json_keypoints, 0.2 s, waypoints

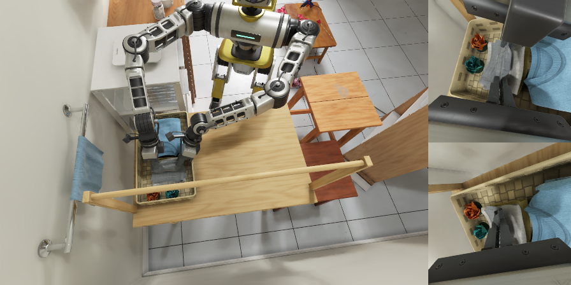R 652 -225 69, 42 13 -90, -83 -34 -44, 4. L 617 -141 69, 53 -32 -79, -84 -34 -43, 4. Base. Camera 829 60 885, -38 -10 -92, -26 97 0
{"right": {"points": [601.4, -240.0, 176.7, 662.2, -220.8, 74.4, 642.1, -228.9, 63.7]}, "left": {"points": [553.6, -103.2, 163.2, 607.0, -145.2, 63.5, 627.5, -136.9, 74.0]}, "base": [0.0, 0.0, 0.000]}

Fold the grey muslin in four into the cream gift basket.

{"right": {"points": [608.6, -237.9, 171.9, 659.8, -221.9, 64.1, 642.5, -228.9, 56.7]}, "left": {"points": [558.5, -102.3, 158.3, 604.2, -145.6, 55.3, 627.1, -136.3, 65.0]}}
